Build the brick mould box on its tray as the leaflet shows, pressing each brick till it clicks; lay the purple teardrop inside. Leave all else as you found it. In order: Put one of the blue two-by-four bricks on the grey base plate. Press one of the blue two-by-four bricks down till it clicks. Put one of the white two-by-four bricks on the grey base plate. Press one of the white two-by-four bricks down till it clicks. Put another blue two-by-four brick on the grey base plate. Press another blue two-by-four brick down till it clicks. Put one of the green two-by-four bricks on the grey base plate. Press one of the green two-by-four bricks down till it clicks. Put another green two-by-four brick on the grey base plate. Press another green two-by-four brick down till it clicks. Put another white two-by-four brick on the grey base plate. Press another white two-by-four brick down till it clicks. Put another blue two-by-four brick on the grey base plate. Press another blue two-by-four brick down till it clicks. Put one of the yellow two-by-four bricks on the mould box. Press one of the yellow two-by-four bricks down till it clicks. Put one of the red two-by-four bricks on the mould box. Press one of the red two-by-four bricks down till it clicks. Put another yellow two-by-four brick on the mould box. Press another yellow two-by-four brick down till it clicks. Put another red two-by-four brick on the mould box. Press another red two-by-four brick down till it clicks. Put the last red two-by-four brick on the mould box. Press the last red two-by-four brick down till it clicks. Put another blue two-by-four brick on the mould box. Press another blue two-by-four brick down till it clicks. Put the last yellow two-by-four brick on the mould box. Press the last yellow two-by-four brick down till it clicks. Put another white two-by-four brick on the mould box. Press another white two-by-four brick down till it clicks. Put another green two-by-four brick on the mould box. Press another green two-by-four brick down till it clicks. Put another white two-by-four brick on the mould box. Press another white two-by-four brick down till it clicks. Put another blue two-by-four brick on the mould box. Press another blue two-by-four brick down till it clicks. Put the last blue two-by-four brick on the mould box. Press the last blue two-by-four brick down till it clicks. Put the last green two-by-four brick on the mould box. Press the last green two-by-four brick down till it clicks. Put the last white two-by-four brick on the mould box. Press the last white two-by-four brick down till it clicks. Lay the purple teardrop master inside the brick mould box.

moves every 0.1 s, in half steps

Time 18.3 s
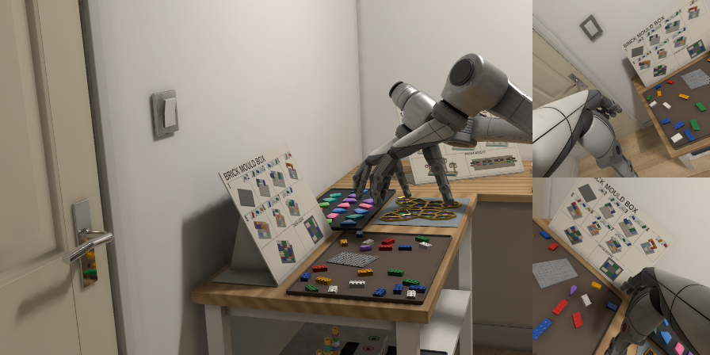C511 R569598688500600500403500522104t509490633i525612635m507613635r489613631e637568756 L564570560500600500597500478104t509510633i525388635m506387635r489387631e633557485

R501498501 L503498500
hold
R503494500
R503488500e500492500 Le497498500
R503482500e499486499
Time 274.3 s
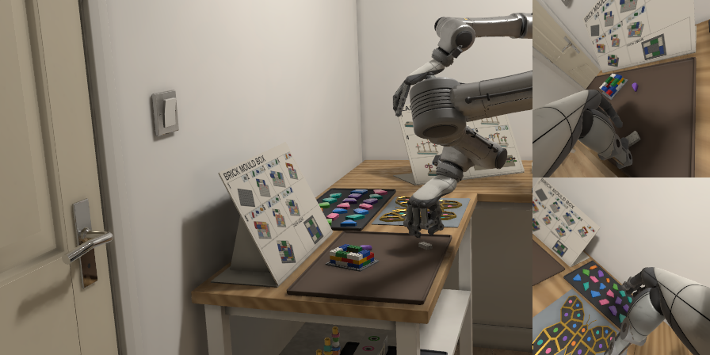C511 R607554755500600500403500522104t509490633i525612635m507613635r489613631e714501778 L589619662500600500589500546011t517469622i518430624m507453580r489457571e584535596

L494528511500498500500
L498524504
L500518500
L500510497
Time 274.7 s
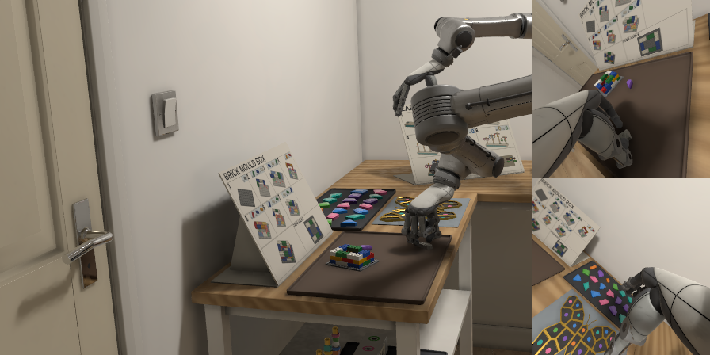C511 R607554755500600500403500522104t509490633i525612635m507613635r489613631e714501778 L588624663500600500588500547011t517469622i518430624m507453580r489457571e586539598

L500506497
hold
hold
L503498497
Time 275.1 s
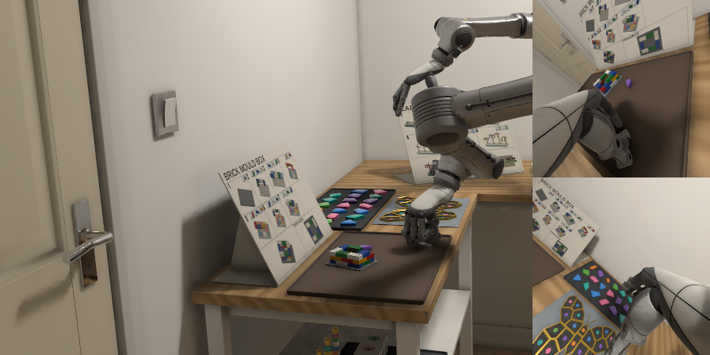C511 R607554755500600500403500522104t509490633i525612635m507613635r489613631e714501778 L588625663500600500588500547011t517469622i518430624m507453580r489457571e586539598

hold
Lt500498500i500502500
Lt501495500i501505500
hold
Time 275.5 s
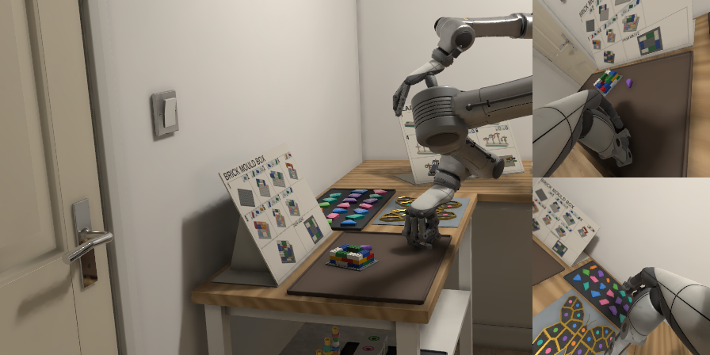C511 R607554755500600500403500522104t509490633i525612635m507613635r489613631e714501778 L588625663500600500588500547007t517466622i518433624m507453580r489457571e586539598

Lt501495500i501505500
Lt500498499i500502499
Lt500496499i500504499m500500497r500500497
L501498499
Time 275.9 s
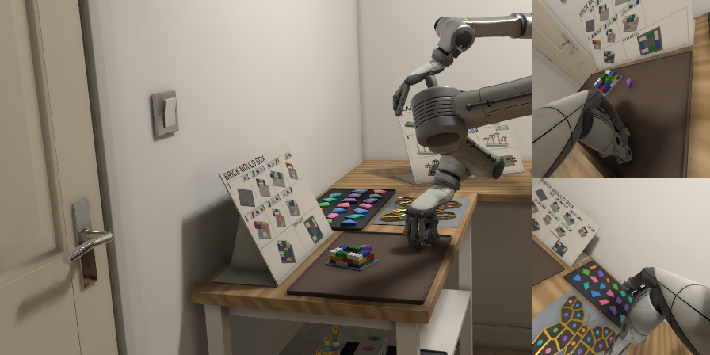C511 R607554755500600500403500522104t509490633i525612635m507613635r489613631e714501778 L588625663500600500588500547003t517463622i519436623m507453578r489456570e586539598

L501492499t500496499m500500496r500500497
L501486499t500496499m500500497r500500497
L501478499t500496499i500503499m500500497r500500497
L499468496t500496499i501504498m500500497r500499497e496474501
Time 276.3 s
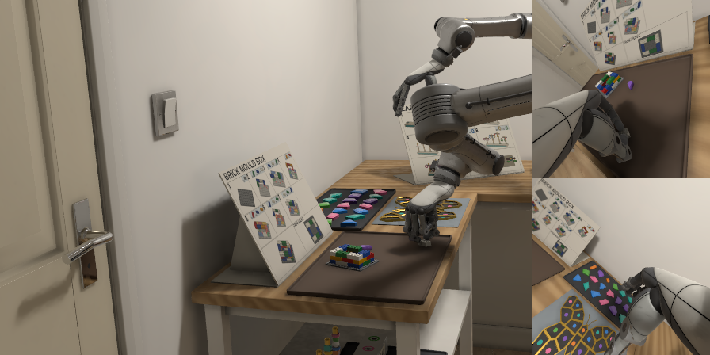C511 R607554755500600500403500522104t509490633i525612635m507613635r489613631e714501778 L588622663500600500588500547001t518462622i519436624m507453574r489456566e585538598

L483456485500492503500t500496499m500500497
L464448474501484504500t500496499r500499498
L440454460501478504500
L421466449501474504500
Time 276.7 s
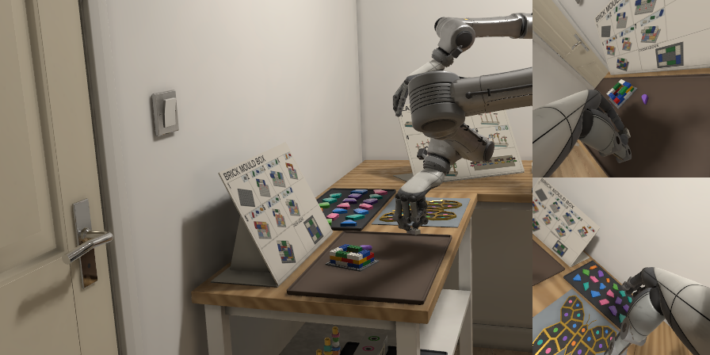C511 R607554755500600500403500522104t509490633i525612635m507613635r489613631e714501778 L579613657498600501582501557002t518462623i519437623m507453572r489455564e583532593

L409480443503472506500
L408492441501470507500e492492460
L411504444501472507500e495496469
L419512450500474506500
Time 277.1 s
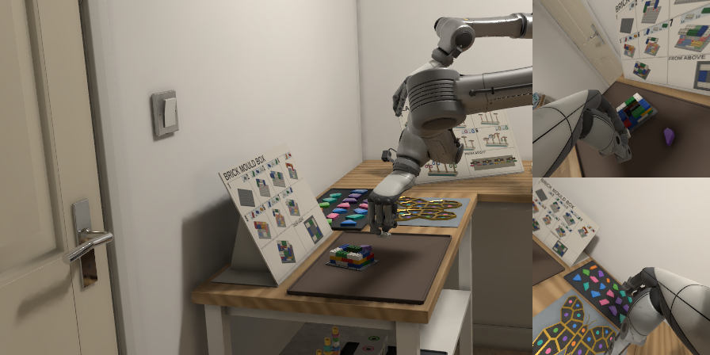C511 R607554755500600500403500522104t509490633i525612635m507613635r489613631e714501778 L559612646494600501569504573001t518462623i519437623m507453572r489455563e581529583

L437518457500480506500
L457516469500486506500
L478510483500492503500
hold
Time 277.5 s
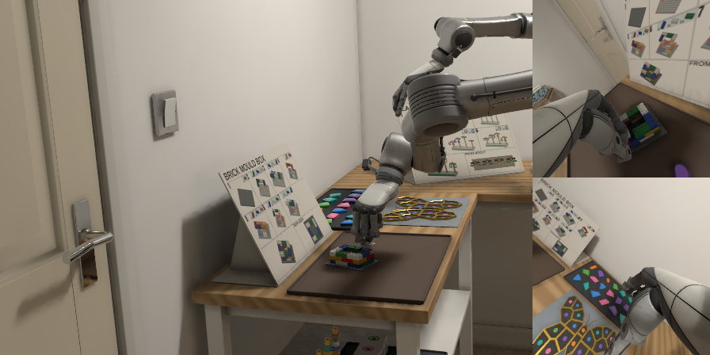C511 R607554755500600500403500522104t509490633i525612635m507613635r489613631e714501778 L551615641492600500561505579001t518462623i519437623m507453572r489455563e581532581

hold
hold
hold
L504502502497498506500
L507502504494496508500
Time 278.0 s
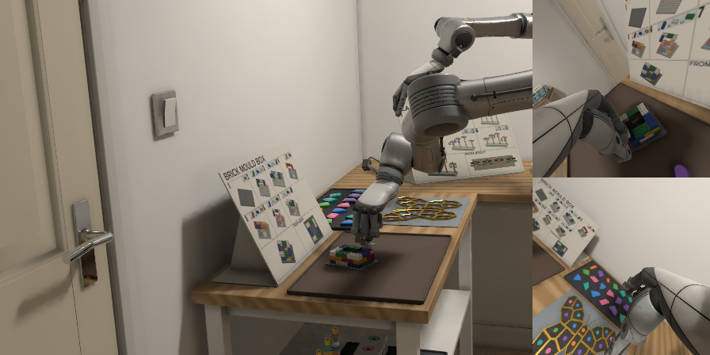C511 R607554755500600500403500522104t509490633i525612635m507613635r489613631e714501778 L551615642490600499561506579001t518462623i519437623m507453572r489455563e581532581

L507502504494496506500
L504500502497498503500
L503504500496502504500
L500510500493504507500
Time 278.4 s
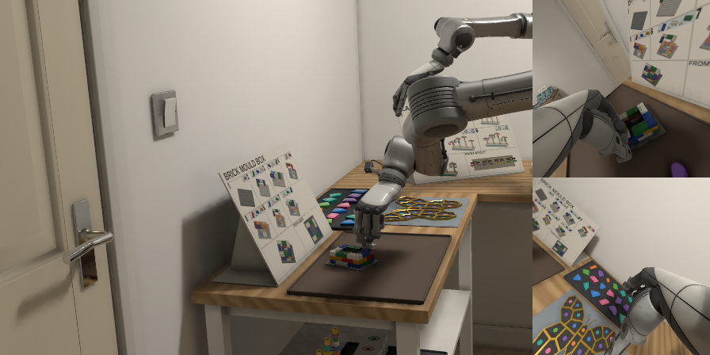C511 R607554755500600500403500522104t509490633i525612635m507613635r489613631e714501778 L552616642487599496560511579001t518462623i519437623m507453572r489455563e582533585

L499510501494504506500
L497508503
L496506501
L496508498
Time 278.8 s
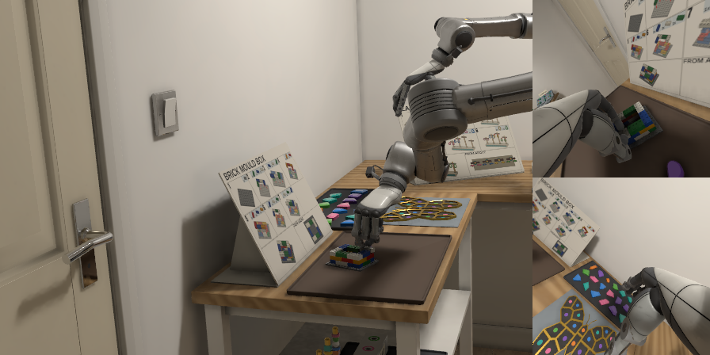C511 R607554755500600500403500522104t509490633i525612635m507613635r489613631e714501778 L551618643484599493561515578001t518462623i519437623m507453572r489455563e582535587

L496504496500502500500
L497502494
L496502493503504497500
L496502493506502494500
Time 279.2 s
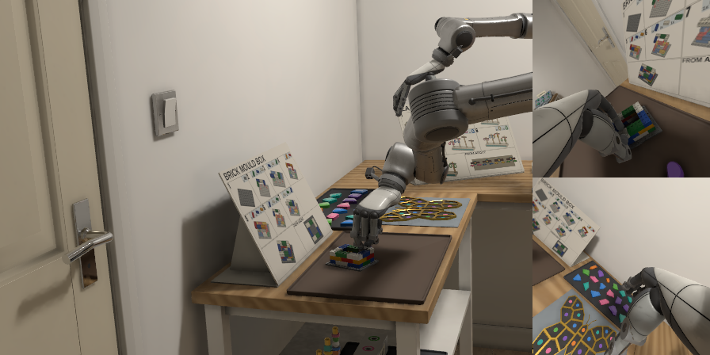C511 R607554755500600500403500522104t509490633i525612635m507613635r489613631e714501778 L550619643485599494562514577002t518462622i519437623m507453572r489455563e582535586

L495502491512496492500
L496500493513488490500
L500500494510490490500
L503500497506498494500
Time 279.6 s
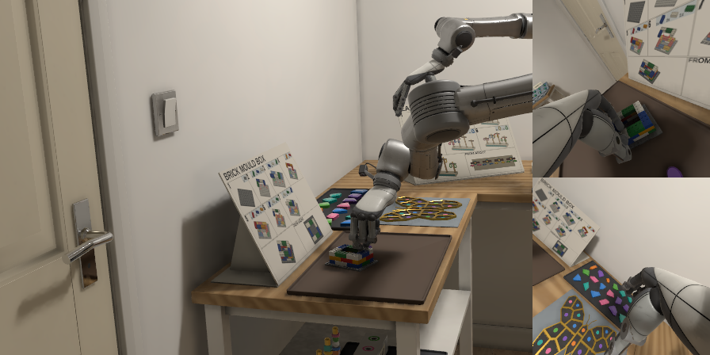C511 R607554755500600500403500522104t509490633i525612635m507613635r489613631e714501778 L550619642491600501559505581002t517463623i519437623m507453572r489455563e582535582

Lt500495498i500503499m500499500e500496500
hold
hold
hold
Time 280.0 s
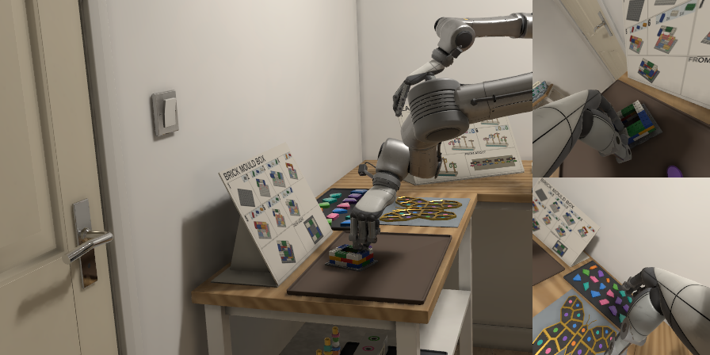C511 R607554755500600500403500522104t509490633i525612635m507613635r489613631e714501778 L550619642492600502560504580002t517463622i519437623m507452572r489455563e581534582

hold
Lt500498499i500502500
L503498497t500500501i500501500
Lt500501500i500499500
L501496499
L501492499t500502500i500498500
L503488497501502499500t500503500i500498500m500500501r500500501
L507488487497508491500i500497500m500501504r500501504
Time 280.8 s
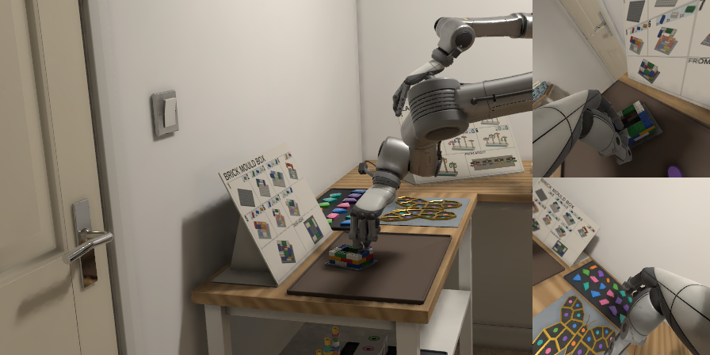C511 R607554755500600500403500522104t509490633i525612635m507613635r489613631e714501778 L550618642492600502560503580005t517464623i519435623m507452572r489455564e581534581

L512492480496514484500m500501506r500501506
L509494483497510489500m500500506r500501505
Lr500500504
Lm499500503r500500502
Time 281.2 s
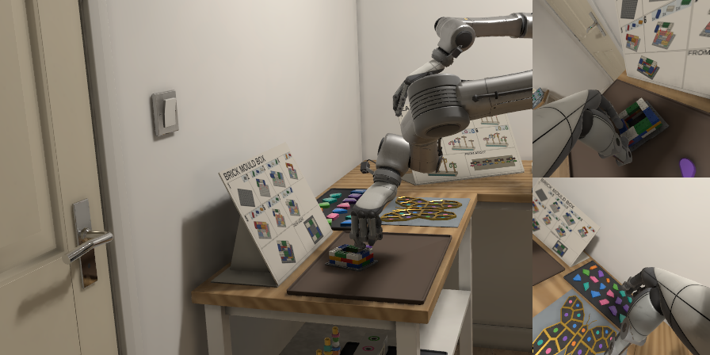C511 R607554755500600500403500522104t509490633i525612635m507613635r489613631e714501778 L552617640500600500565500576007t517466622i519433623m507453578r489456570e581532578

L500498500500500500500
Lt500498500i499501501
Lt501495500i500504501
L502498496t501495500i500505500
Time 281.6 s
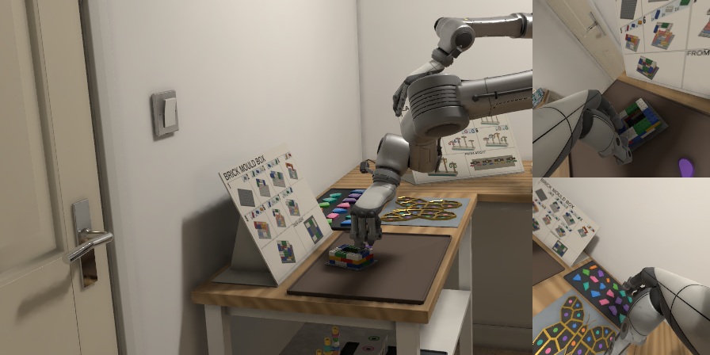C511 R607554755500600500403500522104t509490633i525612635m507613635r489613631e714501778 L552617640500600500565500576005t517464623i518433624m506453580r489456571e581532579

Lt501495500i501506500
Lt501495500i501506500
Lt501495500i501506500
Lt501495500i500506499
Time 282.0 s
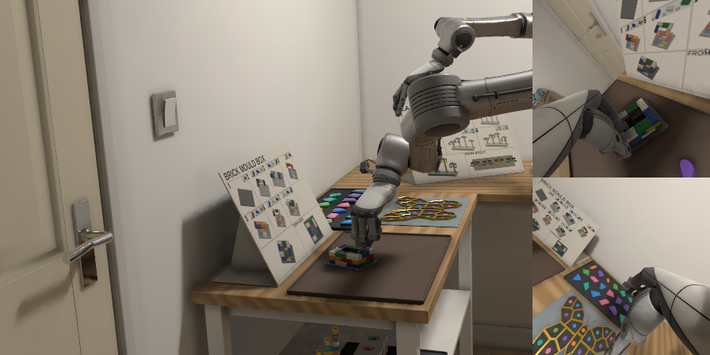C511 R607554755500600500403500522104t509490633i525612635m507613635r489613631e714501778 L552617640500600500565500576000t518458623i520440625m506453580r489456571e581532578

Lt500496499i500504498
L501500499t501489495i502511494m500500498r500500498
L501508499t502487494i503513493m500500496r500500497
L503518497t500494498i501507497r500500497
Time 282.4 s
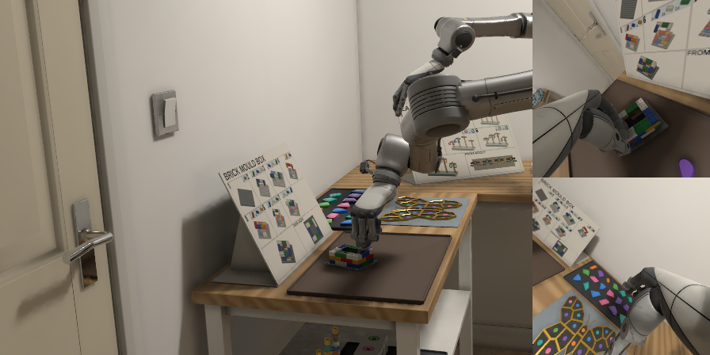C511 R607554755500600500403500522104t509490633i525612635m507613635r489613631e714501778 L552617640500600500565500576000t519454622i522444623m506453578r489456569e581532579

L503524497t500499500i498502499m501500497r500500497
L503530497t500495498i497504498m501500497r500500497
L504534496t501485494i501513493m500500497r500500497
L504536496t503477490i504520489m500500497r500499497
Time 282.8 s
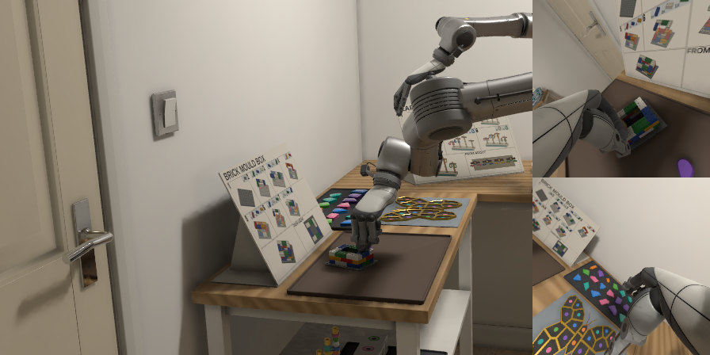C511 R608554755500600500403500522104t509490633i525612635m507613635r489613631e714501778 L551619640498600501565501576000t519455620i521445621m507453574r489456565e581534579

L503536497t503477491m500500497r500499497
Lt502477491m500500497
Lt502477491m500500497r500499498
Lt503477491m500499497r500499498
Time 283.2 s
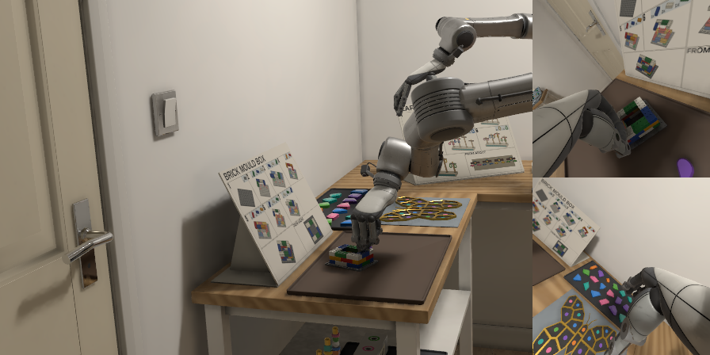C511 R608554755500600500403500522104t509490633i525612635m507613635r489613631e713502778 L551619640498600501565500576000t519456619i520446620m507453570r489455562e581534579

L504532496t503477490i504517490
L504514496t501486495i502510495m500500502r500500501e500498511
L504494496t499502501i499494501m500501508r500501506
L503480497t497513503i497483504m500500510r500501508
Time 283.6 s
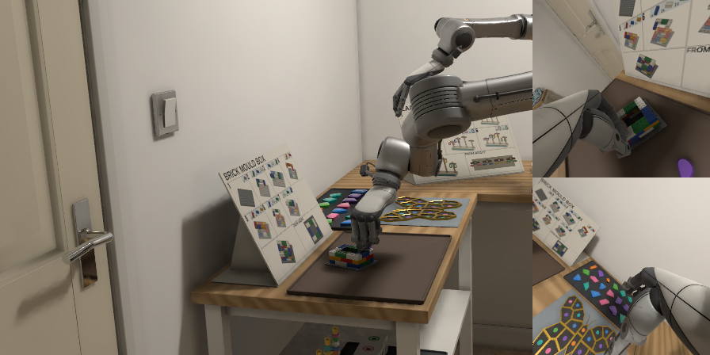C511 R607554755500600500403500522104t509490633i525612635m507613635r489613631e713502778 L551619640500600501565500576000t519456620i520445620m507453572r489455563e581533579

L504470499499504499500t497514502i497483503m499500508r500501506
L504470502500518500500i498488502m499500505r500501505
L503476506499534501500
L501484513500550500500m500500501
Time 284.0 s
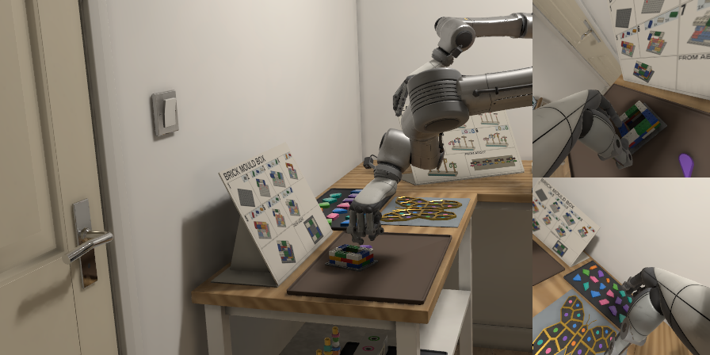C511 R607554755500600500403500522104t509490633i525612635m507613635r489613631e714501778 L552614641500600500574500567013t516470622i518428624m506453580r489456571e580529577

L500486520500560500500e498478480
L499488523500562500500e499476476
L501490524501562501500e499476479
L501494524503564500500
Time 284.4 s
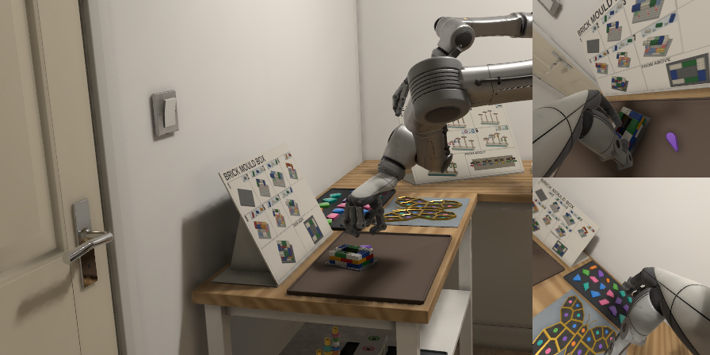C511 R607554755500600500403500522104t509490633i525612635m507613635r489613631e714500778 L551611646500600499595501530013t516470622i518428624m507453580r489456571e580523572

L501496524501564499500
L498496524501562499500
L499498525503564500500e499490476
L499500525503564500500
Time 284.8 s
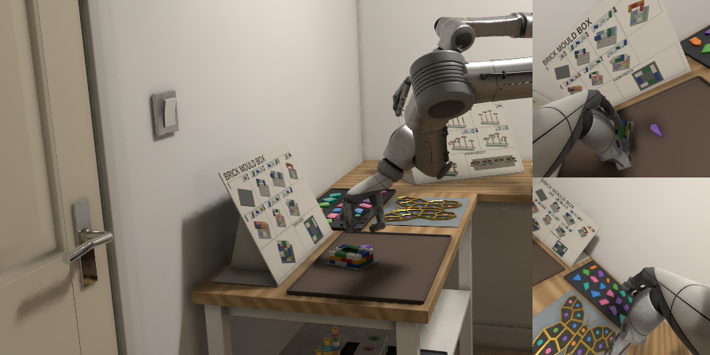C511 R607554755500600500403500522104t509490633i525612635m507613635r489613631e714500778 L551611651500600499599500485013t516470622i518428624m507453580r489456571e580521567

L499502525503564500500
L498504524503562500500
L498506524503562500500e500494492
L501508524501564499500e500488503
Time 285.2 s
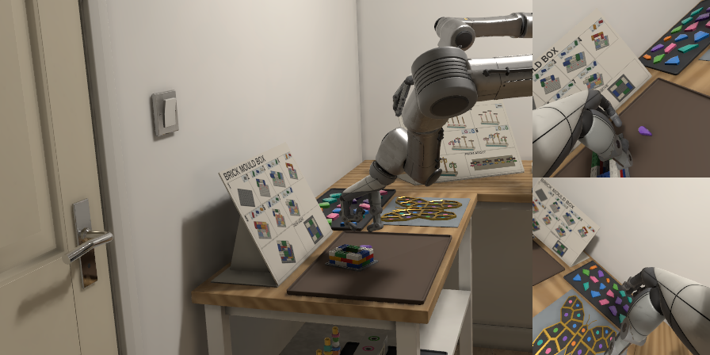C511 R607554755500600500403500522104t509490633i525612635m507613635r489613631e714500778 L551612657500600500583500444013t516470622i518428624m507453580r489456571e580520564

L499510523501564499500e500488514
L500510520503560500500e500484517
L500512517503556500500e499480528
L500512511501546499500e499482534
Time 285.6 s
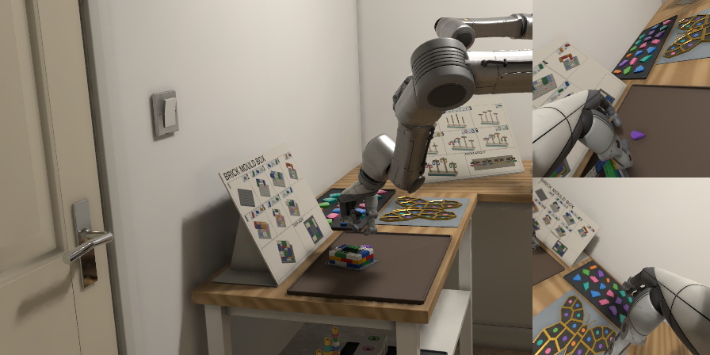C511 R607554755500600500403500522104t509490633i525612635m507613635r489613631e714501778 L551615662500600500551500414013t516470622i518428624m507453580r489456571e580516567

L498508507501532499500
L500504503501518499500
L501500499
hold
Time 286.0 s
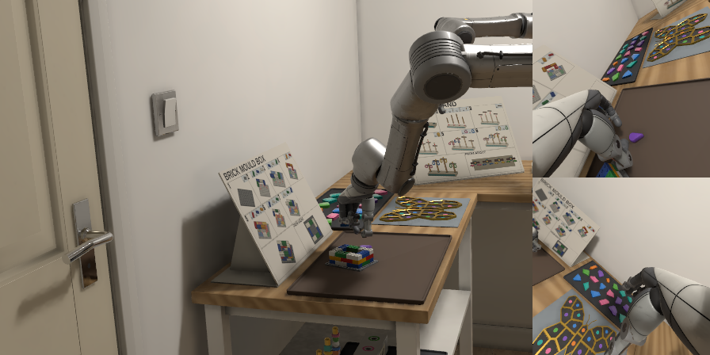C511 R607554755500600500403500522104t509490633i525612635m507613635r489613631e714501778 L550616663500600500537500407013t516470622i518428624m507453580r489456571e580513571

hold
hold
L503504500501490501500
L506510500501482501500
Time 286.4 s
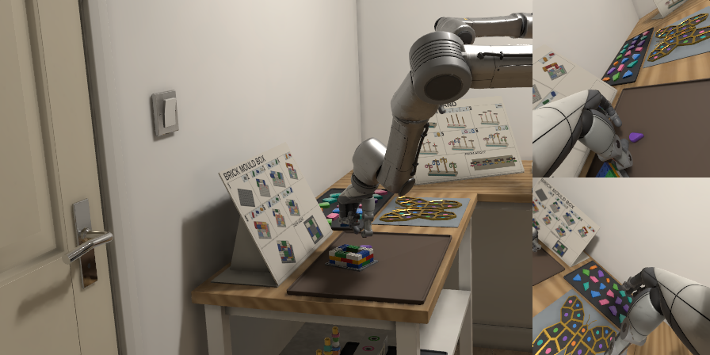C511 R607554755500600500403500522104t509490633i525612635m507613635r489613631e714501778 L551616663500600500539500408013t516470622i518428624m507453580r489456571e580515570

L507516499500478500500
L506516500499478501500
L507522502499486501500
L506528503
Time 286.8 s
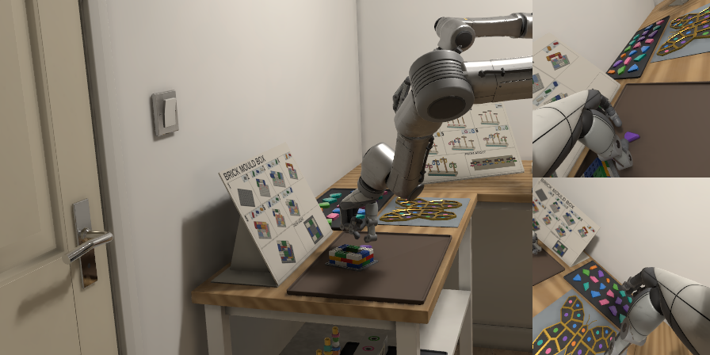C511 R607554755500600500403500522104t509490633i525612635m507613635r489613631e714501778 L552620663500600500551500414013t516470622i518428624m507453580r489456571e580523568

L503526500
L501518499
L503512497
L503506497
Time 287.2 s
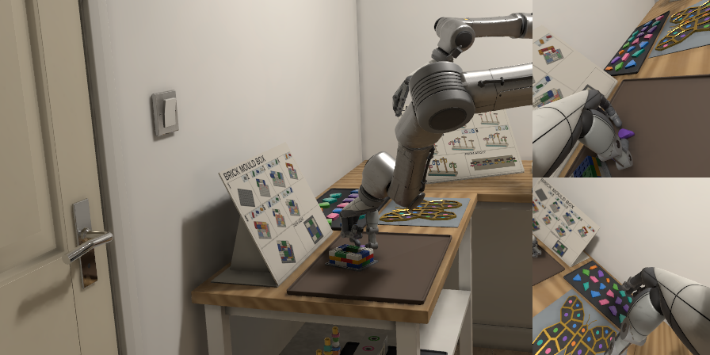C511 R607554755500600500403500522104t509490633i525612635m507613635r489613631e714501778 L552625664500600500552500414013t516470622i518428624m507453580r489456571e580527568

hold
hold
Lt500497500i500503500
Lt501495500i501505500
hold
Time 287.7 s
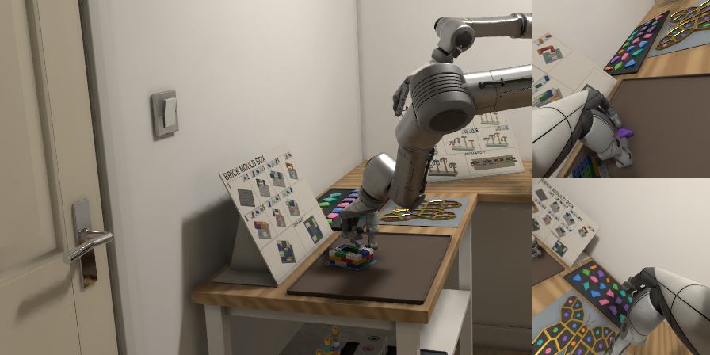C511 R607554755500600500403500522104t509490633i525612635m507613635r489613631e714501778 L552625664500600500551500414009t517467622i518431624m507453580r489456571e580528568

Lt501496500i501505500
Lt500496500i500505500
Lt500500501i500501500
Lt500497499i500503498m500500498r500500499
Lm500500496r500500497
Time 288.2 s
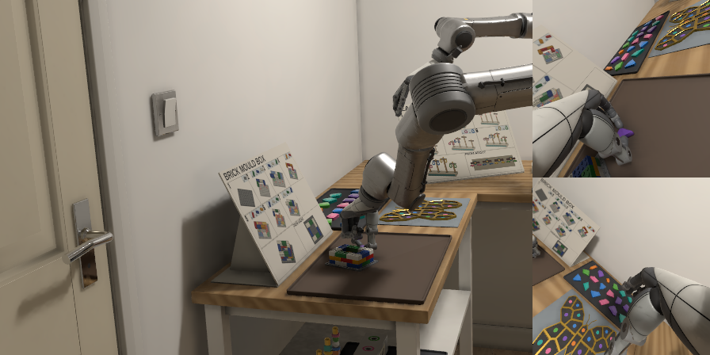C511 R607554755500600500403500522104t509490633i525612635m507613635r489613631e714501778 L552625664500600500551500414006t517465623i518433624m507453580r489456571e580528568

L501496499t501495498i501505498
L501490499t500495499m500500497r500500497
L501482499t500496499m500500497r500500497
L503472497t500496499i500503499m500500497r500500497
